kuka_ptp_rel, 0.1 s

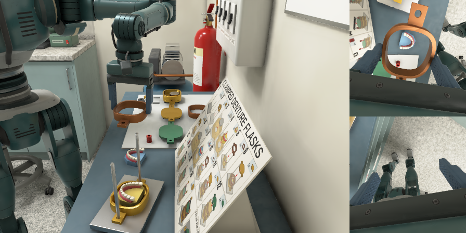R joints 119 47 -94 114 -65 98 -112, 378 -175 1225, 0 0 -100, 0 -100 0, 110. L joints 88 51 -92 109 -90 86 7, 431 208 1045, -3 -3 -100, -77 -63 4, 88. Torso joints 501. Base. Camera 1038 -150 1347, -69 58 -43, 65 76 0

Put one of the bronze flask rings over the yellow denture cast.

L: PTP_REL {A1 0.43, A2 -4.31, A3 0.52, A4 -5.31, A5 0.69, A6 0.94, A7 -1.64}
L: GRIP(77.8)
